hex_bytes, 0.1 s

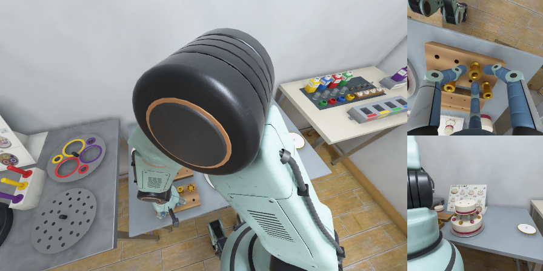R -132 668 124, 1 100 0, -100 1 -1, 37, tips 0 -27 147, 23 13 147, -22 13 147. Base. Camera 746, 0 82 57, 100 0 0

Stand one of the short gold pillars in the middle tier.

80480180D800800800D138008267FF7DD7EC7FF8247EB7FF800800800
